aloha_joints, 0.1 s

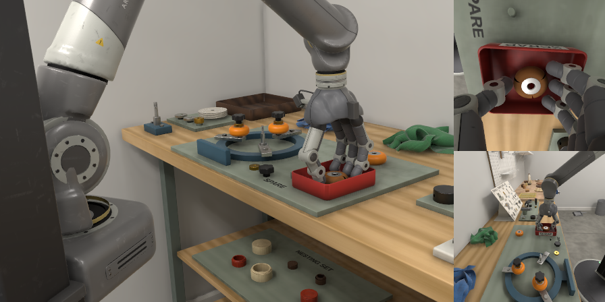R joints 25 23 -10 105 -10 58 -22, 505 -292 48, 3 -2 -100, 85 -52 4, 55, tips 0 -38 176, 30 33 178, 0 41 179, -30 33 177. Torso joints 670. Base. Camera -459 -531 390, 86 43 -28, 43 -90 -6
[0.437, 0.409, -0.176, 1.834, -0.176, 1.017, -0.384, 0.36, 0.000, -0.038, 0.176, 0.030, 0.033, 0.178, 0.000, 0.041, 0.179, -0.030, 0.033, 0.177, 0.670, 0.000, 0.000, 0.000]

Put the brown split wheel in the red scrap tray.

[0.430, 0.376, -0.184, 1.809, -0.205, 1.084, -0.389, 0.43, 0.000, -0.045, 0.175, 0.030, 0.042, 0.178, 0.000, 0.046, 0.178, -0.030, 0.041, 0.177, 0.671, 0.000, 0.000, 0.000]
